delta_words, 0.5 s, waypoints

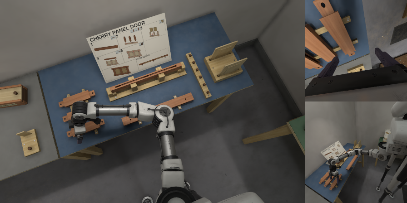R -383 1119 168, -32 91 -26, 28 -17 -94, 110. Base. Camera 1228, 0 96 28, 100 0 0

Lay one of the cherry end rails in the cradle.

R right 3 up 2 away 22 tipaway 10 ccw 5 tipleft 1 B500500500
